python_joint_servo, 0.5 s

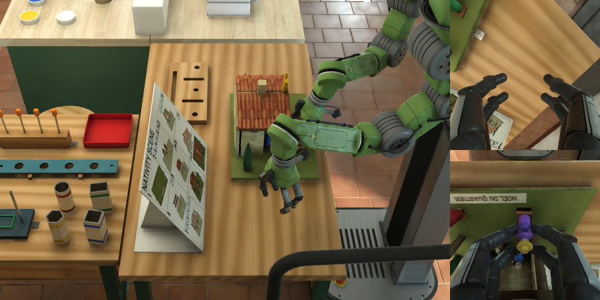R joints -44 -32 38 102 129 115 93, 351 -10 79, 32 1 -95, -2 100 0, 15, tips 18 -16 146, 18 15 145, -18 8 143, -18 -8 143. L joints 14 -24 62 73 57 -145 -12, 430 286 124, 0 0 -100, -57 82 1, 60, tips 19 38 147, 18 -38 147, -18 -38 146, -18 37 146. Torso joints 778. Base. Camera 594 1335 1383, -1 -70 -71, -100 1 1
right.servo_j([-0.772, -0.564, 0.665, 1.783, 2.257, 2.006, 1.618])
right.gripper.move(0.015)
right.move_thumb(0.018, -0.016, 0.146)
right.move_index(0.018, 0.015, 0.145)
right.move_middle(-0.018, 0.008, 0.143)
right.move_ring(-0.018, -0.008, 0.143)
left.servo_j([0.242, -0.425, 1.089, 1.275, 0.996, -2.523, -0.206])
left.gripper.move(0.060)
left.move_thumb(0.019, 0.038, 0.147)
left.move_index(0.018, -0.038, 0.147)
left.move_middle(-0.018, -0.038, 0.146)
left.move_ring(-0.018, 0.037, 0.146)
torso.move(0.778)
base.move(0.000, 0.000, 0.000)

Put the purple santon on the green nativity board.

right.servo_j([-0.768, -0.565, 0.662, 1.784, 2.261, 2.001, 1.618])
right.gripper.move(0.001)
right.move_thumb(0.018, -0.010, 0.144)
right.move_index(0.018, 0.007, 0.143)
right.move_middle(-0.018, 0.007, 0.143)
right.move_ring(-0.018, -0.007, 0.143)
left.move_thumb(0.019, 0.039, 0.147)
left.move_middle(-0.018, -0.037, 0.146)
